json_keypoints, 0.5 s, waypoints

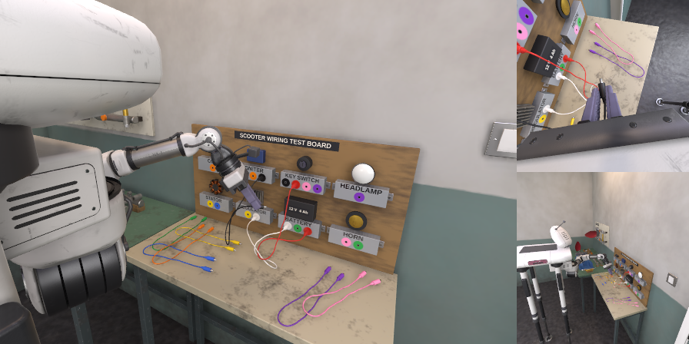R 687 -39 256, 27 -50 -82, -88 -47 0, 12. Base. Camera 84 -361 563, 84 44 -30, 47 -88 3
{"arm": {"points": [654.9, 21.4, 354.4, 701.1, -31.6, 256.0, 673.3, -46.5, 255.9]}, "base": [0.0, 0.0, 0.000]}

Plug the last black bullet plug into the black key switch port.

{"arm": {"points": [696.5, -10.6, 393.7, 763.6, -31.1, 295.8, 754.9, -49.3, 295.8]}, "base": [0.3, 0.0, 0.000]}
